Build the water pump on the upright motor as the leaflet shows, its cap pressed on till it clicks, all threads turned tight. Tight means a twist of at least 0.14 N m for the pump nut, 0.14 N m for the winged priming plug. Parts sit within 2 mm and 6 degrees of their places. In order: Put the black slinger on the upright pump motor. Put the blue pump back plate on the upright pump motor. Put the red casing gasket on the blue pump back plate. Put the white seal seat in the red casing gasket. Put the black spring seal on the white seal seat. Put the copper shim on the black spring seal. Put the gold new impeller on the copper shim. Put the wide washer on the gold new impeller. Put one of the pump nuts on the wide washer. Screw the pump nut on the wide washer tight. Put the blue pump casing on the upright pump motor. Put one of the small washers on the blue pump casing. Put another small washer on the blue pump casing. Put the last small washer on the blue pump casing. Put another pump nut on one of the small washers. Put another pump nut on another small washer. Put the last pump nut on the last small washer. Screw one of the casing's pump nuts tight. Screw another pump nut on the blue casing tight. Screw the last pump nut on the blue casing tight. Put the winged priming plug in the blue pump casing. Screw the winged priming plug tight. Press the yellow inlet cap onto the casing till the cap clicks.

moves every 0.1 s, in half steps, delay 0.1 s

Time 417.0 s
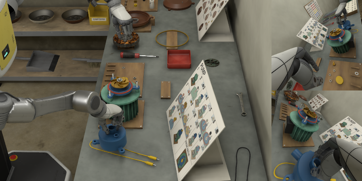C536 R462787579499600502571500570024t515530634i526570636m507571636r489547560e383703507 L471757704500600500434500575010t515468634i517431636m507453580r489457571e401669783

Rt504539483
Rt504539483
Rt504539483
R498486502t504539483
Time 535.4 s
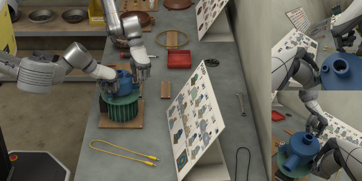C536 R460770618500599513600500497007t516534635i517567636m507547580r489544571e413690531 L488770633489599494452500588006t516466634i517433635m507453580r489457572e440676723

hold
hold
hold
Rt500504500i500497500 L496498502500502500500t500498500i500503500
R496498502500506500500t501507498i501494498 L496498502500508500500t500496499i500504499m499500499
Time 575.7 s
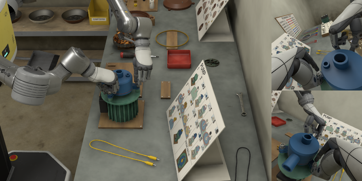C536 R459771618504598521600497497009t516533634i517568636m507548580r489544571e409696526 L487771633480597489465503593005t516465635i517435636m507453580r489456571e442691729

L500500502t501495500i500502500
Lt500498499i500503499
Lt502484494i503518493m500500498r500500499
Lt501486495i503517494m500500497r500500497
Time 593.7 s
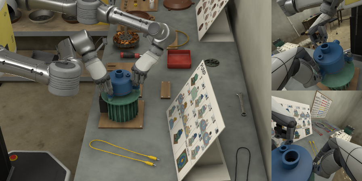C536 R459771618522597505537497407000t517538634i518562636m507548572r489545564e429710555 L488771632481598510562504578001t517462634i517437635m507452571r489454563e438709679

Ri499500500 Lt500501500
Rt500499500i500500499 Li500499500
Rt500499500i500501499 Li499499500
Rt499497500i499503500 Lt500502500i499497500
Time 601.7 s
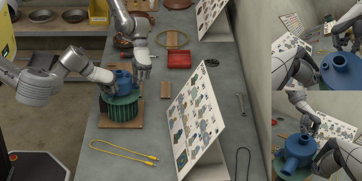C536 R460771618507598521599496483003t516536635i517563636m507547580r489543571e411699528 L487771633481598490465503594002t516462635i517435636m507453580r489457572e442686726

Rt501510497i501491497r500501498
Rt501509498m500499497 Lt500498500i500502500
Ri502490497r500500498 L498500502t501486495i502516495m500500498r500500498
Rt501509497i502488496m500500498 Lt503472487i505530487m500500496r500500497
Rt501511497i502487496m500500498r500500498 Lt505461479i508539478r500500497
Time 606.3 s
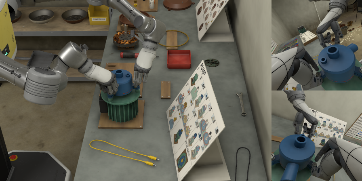C536 R459771618511597519593496463010t516532634i516569635m507547580r489544571e416701533 L487771632478598501519503598009t516468634i516431635m507454579r489457571e444703714

hold
hold
R498500504 L500498502500528500500
R498502504i500499500 L502500502500552502500t500499500i500501500
Rt500503500i500496500 L500502500500540502500t501496500i501504500
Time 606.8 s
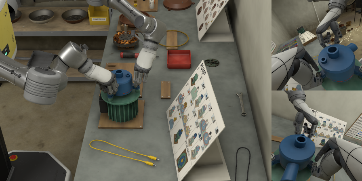C536 R459771619512597519593496463010t516532634i516569635m507547580r489544571e416701533 L488771633479598503532503595009t516468634i516431635m507453580r489457571e444706705

L496502500500516502500
Rt500500501i501495500 Lt500496500i500504500
Rt500498500i501495500 Lt500499500i500504500
Ri501495500 Lt500501500i500502500
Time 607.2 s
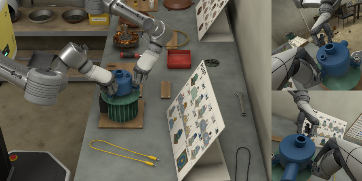C536 R459771618511597519593496463007t516533634i517565636m507547580r489544571e416701533 L488771633478597506543504590004t516464634i517435636m507453580r489457571e443707700

Rt501508498i501493498 Lt500494498i501507497m500500499r500500499
Rt501509498m500500498r500500498 Lt500493498m500500498r500500498
Rt501509498i501494497 Lt501492498i501506498m500500497
Rt500506499i501494498m500500497r500500498 Lt501493499r500500498
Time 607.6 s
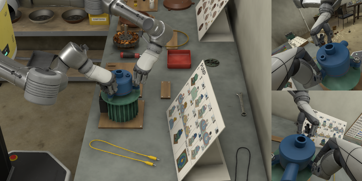C536 R460771618512597519593496463002t516536633i518562635m507547579r489544570e416701533 L488771632478597506543504590002t516463634i517437635m507453579r489457570e443707700

Rt500505499i501493498 Lt500494499i501506499
Rt500505499i501492498r500500499 Lt500493498i501508498m500500499
R498502502t500507499i501490497m500500499r500500498 Lt500492497i501510497m500500498r500499499
Rt500508498i501489496m500500499 L496502504t501490497i502511497
R496504502t500510497i501488496m500500498 Lt501489497i502512496r500499498
Rt500510497i502488496r500501499 Lt501488497i502513496m500500499
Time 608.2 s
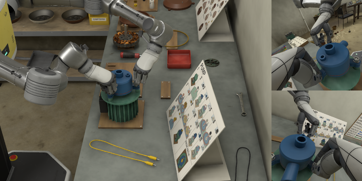C536 R460771618512597519593496463001t516538634i517562635m507547576r490544567e416701533 L488771632478597506543504590001t517461634i517437635m507452576r489456567e443707700

Rt500510497i502487495 Lt501487496i502514495
R498504502498510502500t500510497 L496502502500504498500t501486495i503515494m500500499
R496504502500518502500t500510497 L496502502500508498500t501485495i503516494m500500499r500500499
R496504504500522500500t500511497i503486495m500500499 L496502502500512500500t501484494i503517493m500500498
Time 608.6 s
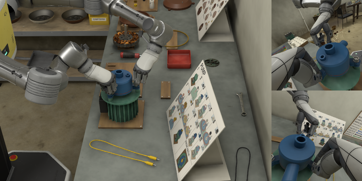C536 R459771618512597519590497458001t516538634i517562635m507547575r490545566e417702535 L488771632479598506545504589000t517461634i518437635m507452575r489455566e443708698

R496504504498524500500t500512496i503485494r500500499e524506526 L496502502500512500500t501483494i502518493
R496504504498526500500t500513496i503484494 L496502502500512500500t501482493i503519492r500500499
R496504504498524500500t500514495i502483493 L496502504500512500500t502481493i504519492
R498504504500524502500t500515495i502482493m500500499 L496502502500512500500t502480492i504521491m500500499
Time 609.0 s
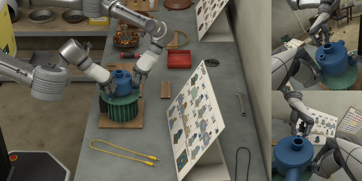C536 R459771618516597516581496441000t517538633i518562635m507548574r490545566e421703540 L488771632479597508553504585000t517461634i518437635m507452573r489455565e442708691

R498504504500524502500t500516494i502481492 L496500502500512498500t502479492i504522491r500500499
R496504504498524500500t501517494i503480492r500500499 L496500502500512498500t502478491i503523490m500500499
R496504506498524500500t501519493i503479491m500500499e517508532 L490502504502512500500t502477491i501525489m500500499
R496504504500524500500t501521493 L478504504502514502500t502477491i499526488e481526456
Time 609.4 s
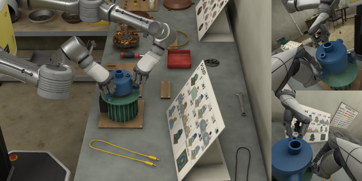C536 R459771618518597514571497430000t516538634i520561635m507548573r490545565e424704544 L489771631480598509559504581000t517459633i517439635m507452572r489455564e439709680

R496504506498522500500t501522492i501478490m500500499 L480502508502512500500t502476490m500500499r500499499e492544488
R496504506498516500500t502523491m500500499r500501499 L484500514t503473488i505524488e498542502
Rt502522492i502479491 L486502516t503474489i504522489m500500499e500524502
Rt500509497i497490496 Lt501489496i502511496e500510498
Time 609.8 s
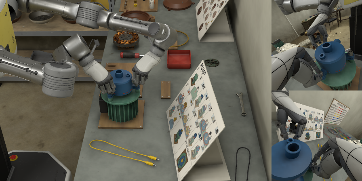C536 R459771618519597512563497422000t517538633i522560635m507548572r490545564e426705548 L489771631481598510563504577000t517461634i518441634m507452571r489454563e438715679

Rt500499501i498500500m500500501r500499501 Lt500501500i501500500m500500501r500501501
Rt500499500i500501500 Lm500500501
Rt500499500 Lt500501500i501501499
Rt500499500i499500500 Lt500501500i501502499
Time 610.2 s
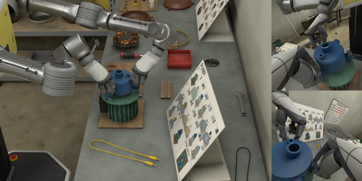C536 R459771619519597511563497422003t516536634i519563636m507548573r490544565e426705548 L488771632481598511563504578003t516463634i518436635m507452572r489455564e438715679

Rt500497500i500500499 Lt500501500i501502499
Rt499496500i499502499 Lt499504500i500500499
Ri500502499
Ri500502500 Lt499504500i500500499
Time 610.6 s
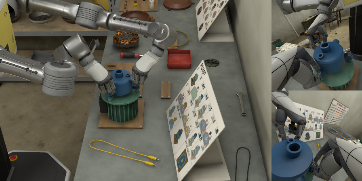C536 R459772619519598511563497422008t516532634i519564634m507548573r490544565e426705548 L488771632481598511563504578007t516466634i518435635m507452572r489455564e438715679

Rt500501500i500502500 Lt500501500
R498498500500480500500 L490496506
R500494500500452500500 L490494506t500499500
R500494498500434500500i500500501 L490494504
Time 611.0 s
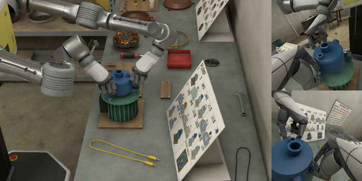C536 R459771619516598515578497438008t516533634i519566634m507548573r490544565e423704544 L488771632481598511563504578008t516467634i518434634m507452572r489455564e438716680

R500496498500430500500t500502500i498503501m500499507r500499506e451480429
R498496500500448498500t501508498i499496499m500499505r500499505 Li500502500
R498496502502474498500t500499500i499502500m500500502r500500505
Ri499501500m500500502 L492496508
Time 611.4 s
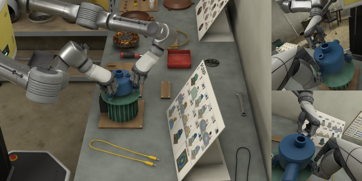C536 R459771618511598519593496464005t516536633i518567635m507547577r490544570e416701534 L488771632481598511563504578007t516467634i518435635m507452572r489455564e438716680

R500498502t499495501i499503501
Rt500498501m500500502
Rm500501501
hold
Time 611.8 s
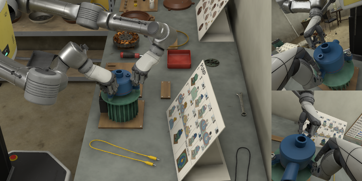C536 R459771618511597519593497464010t515532634i517569636m507547580r490544571e416701533 L488771632481598511563504578008t516467634i518434635m507452572r489455564e438716680

L490498504e498484480
Li501503499e498484480
hold
hold
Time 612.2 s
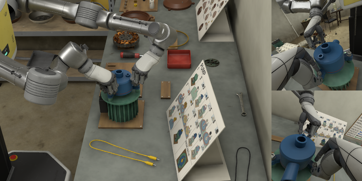C536 R459771618511597519593497464010t516532635i517569636m507547580r490544571e416701533 L488771632481597511563504578007t516467634i518435634m507452572r489455564e438714678

hold
R498498504500510500500 L494496506500488498500e513538560
R498498504500518500500 L492498506500476498500
R498498506498520500500 L488502512498470500500i499500500e516552600
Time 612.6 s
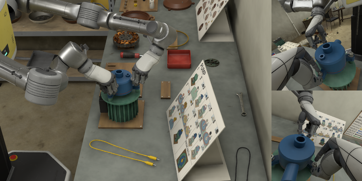C536 R459771618513597519590497456010t516532635i517569636m507547580r490544571e417702535 L488771632481598510555503584007t516467634i518436634m507452572r489455564e440721689

R496498504498520500500 L492500510498468502500e507526576
R496498502498522500500 L492498506498468502500e505520562
R496498502498518500500t501505500i500496500 L494498502498476500500t501498501i499497501m499501508r500501507e501518540
R498498502t501506500i500495500 L494498504498488500500t501496501i499496501
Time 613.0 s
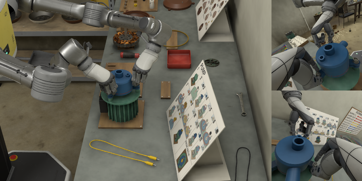C536 R459771618515598516583496445007t516535635i517567636m507547580r490544571e420703539 L487771633479598506538503593007t516466634i517433635m507453576r489456568e441727703

Rt501506500i500494500 L496500502t501495500r500501506
Rt500501500i501494500 Lt501494500
Rt501508498i501493498 Lt500495499i500504499m500500501
Rt501509497i501493497m500500498r500500499 L496498502t501492497i501508498m500500499r500500499
